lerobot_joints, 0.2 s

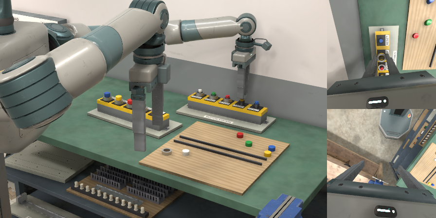R joints 113 39 -87 116 -66 98 -102, 495 -166 311, 0 0 -100, 0 100 0, 128. L joints 71 65 -59 64 76 -99 164, 608 674 105, 0 0 -100, -20 -98 0, 32. Torso joints 709. Base. Camera 807 -1221 820, -24 89 -38, 97 25 0
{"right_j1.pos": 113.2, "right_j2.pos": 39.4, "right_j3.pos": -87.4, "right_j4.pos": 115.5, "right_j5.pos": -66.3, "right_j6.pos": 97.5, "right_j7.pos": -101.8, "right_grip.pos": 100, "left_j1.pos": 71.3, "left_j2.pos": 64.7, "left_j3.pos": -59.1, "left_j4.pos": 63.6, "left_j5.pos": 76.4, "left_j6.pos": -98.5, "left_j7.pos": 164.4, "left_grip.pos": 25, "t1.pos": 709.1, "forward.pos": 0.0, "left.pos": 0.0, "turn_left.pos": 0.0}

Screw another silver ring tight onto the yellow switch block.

{"right_j1.pos": 113.2, "right_j2.pos": 39.3, "right_j3.pos": -87.4, "right_j4.pos": 115.5, "right_j5.pos": -66.3, "right_j6.pos": 97.5, "right_j7.pos": -101.8, "right_grip.pos": 100, "left_j1.pos": 70.5, "left_j2.pos": 64.6, "left_j3.pos": -59.2, "left_j4.pos": 63.4, "left_j5.pos": 76.4, "left_j6.pos": -97.6, "left_j7.pos": 164.3, "left_grip.pos": 0, "t1.pos": 709.1, "forward.pos": 0.0, "left.pos": -0.1, "turn_left.pos": 0.0}
